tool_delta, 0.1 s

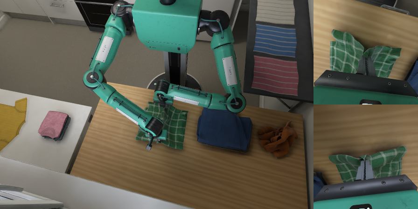R -97 1112 319, 1 100 0, -98 1 20, 2. L -56 1112 524, 1 100 -1, 98 -1 -21, 5. Base. Camera 1984, -9 90 43, 100 9 0

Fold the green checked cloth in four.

R501500493500500500498 L499499493500500500502 B500500500
